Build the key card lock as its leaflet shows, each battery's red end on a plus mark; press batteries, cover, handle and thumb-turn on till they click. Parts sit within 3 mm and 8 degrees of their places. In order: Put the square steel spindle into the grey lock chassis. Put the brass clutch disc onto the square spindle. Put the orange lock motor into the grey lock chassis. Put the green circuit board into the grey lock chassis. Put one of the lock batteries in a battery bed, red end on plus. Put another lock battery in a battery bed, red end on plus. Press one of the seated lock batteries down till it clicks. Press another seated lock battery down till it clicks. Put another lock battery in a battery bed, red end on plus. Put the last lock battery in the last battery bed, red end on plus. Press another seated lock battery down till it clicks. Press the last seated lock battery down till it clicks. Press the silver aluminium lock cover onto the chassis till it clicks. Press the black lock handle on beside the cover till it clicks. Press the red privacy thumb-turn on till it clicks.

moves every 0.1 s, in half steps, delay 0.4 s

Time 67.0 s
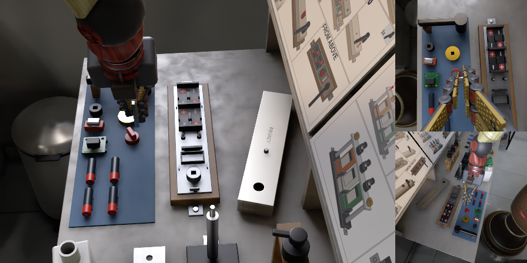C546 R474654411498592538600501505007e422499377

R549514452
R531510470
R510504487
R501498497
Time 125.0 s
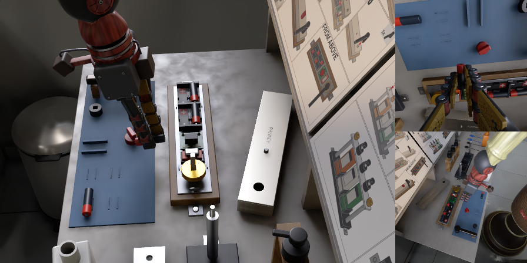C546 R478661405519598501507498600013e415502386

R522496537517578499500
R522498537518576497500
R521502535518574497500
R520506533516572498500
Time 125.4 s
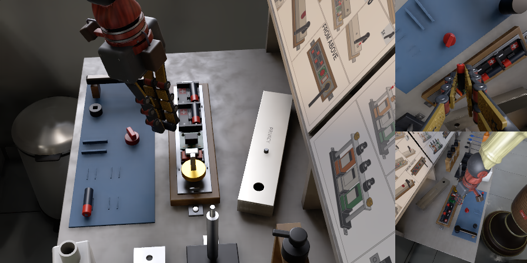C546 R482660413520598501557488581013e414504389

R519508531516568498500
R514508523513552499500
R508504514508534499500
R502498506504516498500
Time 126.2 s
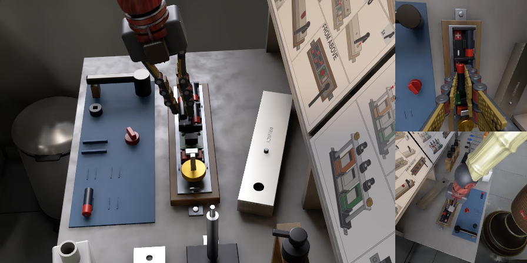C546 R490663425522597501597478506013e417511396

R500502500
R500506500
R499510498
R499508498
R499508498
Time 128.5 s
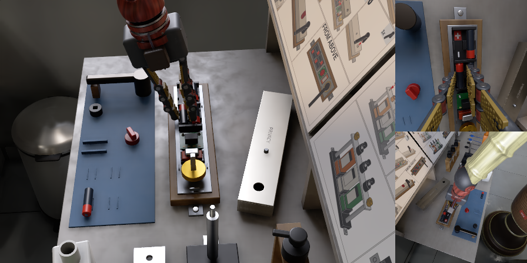C546 R490666425523597501597477506020e418513397

R467494462483428501500
R467500462483424501500
R466504460482424503500
R466502460482424503500
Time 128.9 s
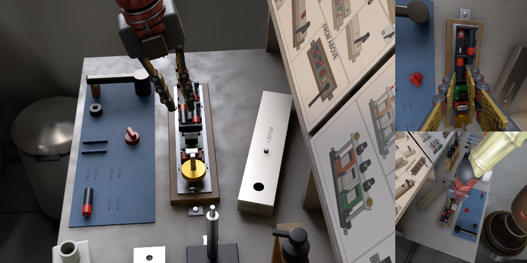C546 R488659423522598502595478521020e415508394

R464502461484422502500
R464502461483422501500
R464502461483422501500
R464504461484422502500
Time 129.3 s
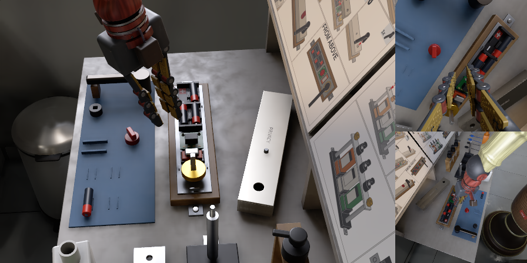C546 R482659415521598501571484569020e413504391

R466502460486424502500
R466502460486424502500
R464502461484422502500
R465502463484422502500
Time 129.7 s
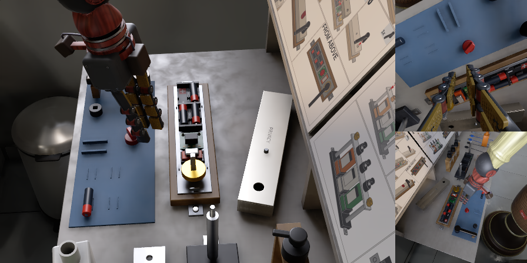C546 R475660407520598501524494597020e412502388

R465504463486422502500
R464504461486422502500
R466504460486422502500
R467504462486422502500
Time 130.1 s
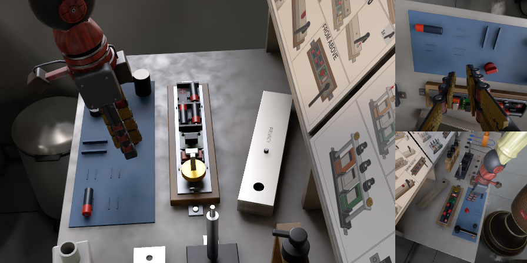C546 R468661399518598501470504595020e412499384

R465508463487422501500
R467508462487422501500
R467510462487426501500
R471510467487432501500
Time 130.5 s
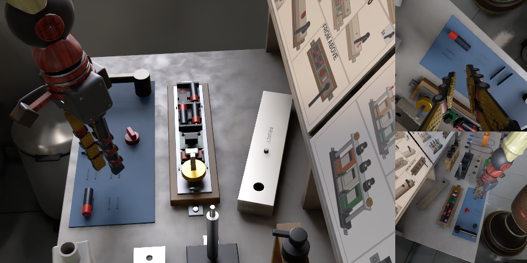C546 R461663391516599501425511565020e412497381

R477510475492448501500
R485504485494466500500
R492500492496484502500
hold
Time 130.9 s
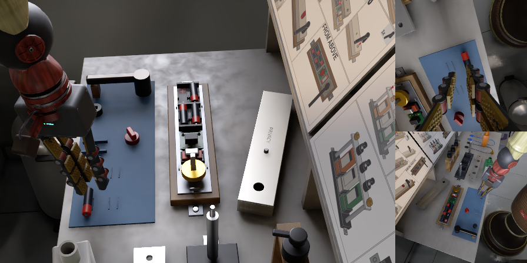C546 R455665384515599501402514517020e415496377

hold
hold
R498518501500500500507
R498536501
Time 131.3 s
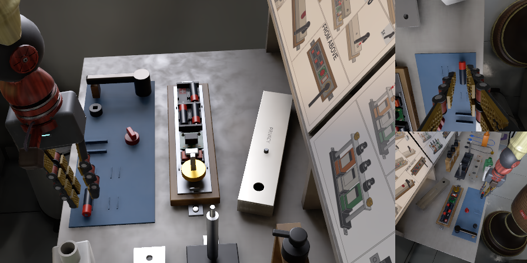C546 R452666381514599501401514495020e415497375

R498532501
R498510501
hold
hold
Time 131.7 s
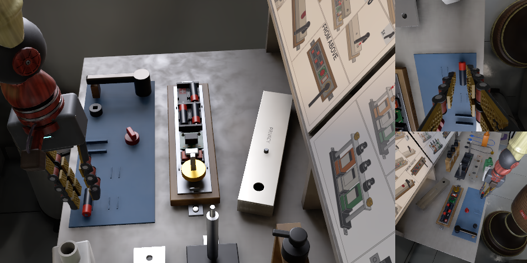C546 R452669381513599501401513495020e415498375

hold
hold
hold
R496498500500500500480
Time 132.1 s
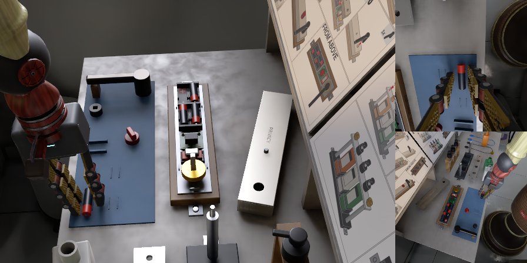C546 R453672381514599501401514495027e416502376

hold
hold
hold
hold
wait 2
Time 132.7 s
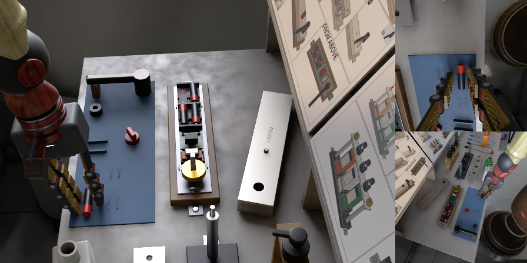C546 R452672381514599501401514495027e416502376

hold
hold
hold
hold
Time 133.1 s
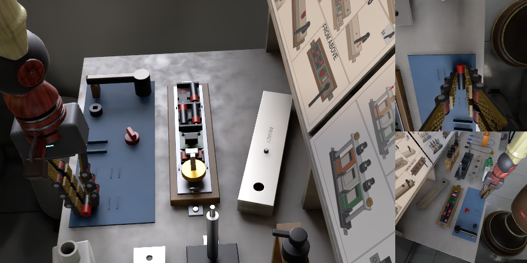C546 R452672381513599501401513495014e416502376

hold
R502474504501506497500
R506456510502516499500
R515456526506540498500
R521478541509560501500
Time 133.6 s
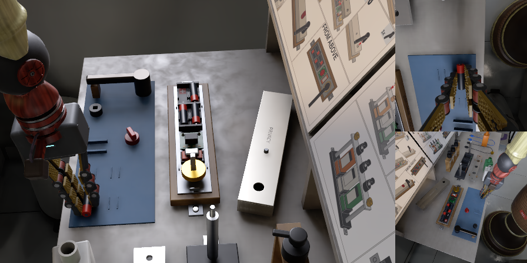C546 R452672381513599501401513495013e416502376

R530488551513574499500
R530490552513576499500
R527490549514576497500
R527488549514576497500
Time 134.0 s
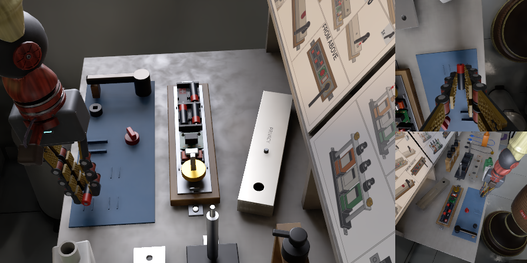C546 R454666383515599501401514508013e414497377

R529488549514578498500
R531488550514578498500
R532490552514576498500
R531490550514576498500
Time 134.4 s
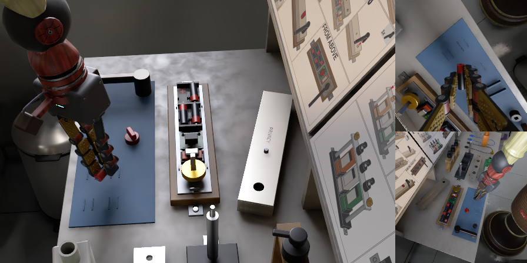C546 R460664394516599500419513557013e412498382

R530490551516576498500
R531488550516576496500
R529488549516578498500
R531488550516578498500
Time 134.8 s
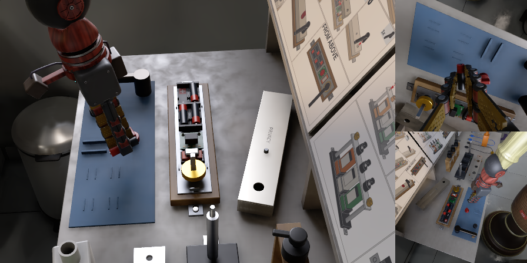C546 R467663404517599500461506592013e410501386

R531490548516576498500
R531490548516576498500
R531490548516576498500
R531492548516576498500
